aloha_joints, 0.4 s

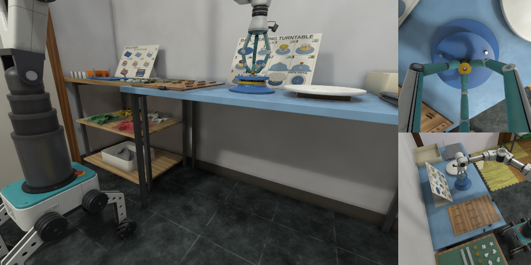R joints 111 68 -105 66 95 -89 158, 582 -671 869, 0 0 -100, -95 -33 0, 22, tips 0 -17 199, 15 8 199, -15 8 198. Torso joints 249. Base. Camera -275 -918 879, 81 49 -33, 52 -85 2
[1.929, 1.190, -1.834, 1.150, 1.664, -1.555, 2.757, 0.12, 0.000, -0.017, 0.199, 0.015, 0.008, 0.199, -0.015, 0.008, 0.198, 0.249, 0.000, 0.000, 0.000]

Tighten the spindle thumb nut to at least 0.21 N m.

[1.933, 1.189, -1.840, 1.150, 1.667, -1.554, 2.821, 0.13, 0.000, -0.018, 0.199, 0.017, 0.009, 0.199, -0.016, 0.009, 0.199, 0.250, 0.000, 0.000, 0.000]
